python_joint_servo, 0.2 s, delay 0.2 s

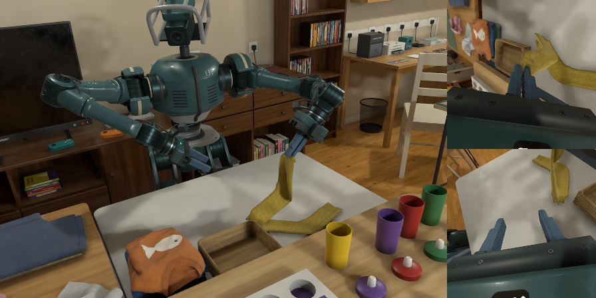R joints 120 52 -138 125 -30 12 -64, 400 -70 936, 18 80 -58, 97 -23 -1, 60. L joints 83 36 -68 67 -67 83 -149, 579 141 999, 1 -65 -76, -1 76 -65, 4. Torso joints 339. Base. Camera 1445 -393 1496, -85 32 -42, 37 93 -6
right.servo_j([2.098, 0.899, -2.415, 2.181, -0.517, 0.204, -1.120])
right.gripper.move(0.060)
left.servo_j([1.449, 0.633, -1.193, 1.170, -1.173, 1.441, -2.599])
left.gripper.move(0.004)
torso.move(0.339)
base.move(0.000, 0.000, 0.000)

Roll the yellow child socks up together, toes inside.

left.servo_j([1.432, 0.710, -1.222, 1.231, -1.228, 1.458, -2.597])
left.gripper.move(0.006)
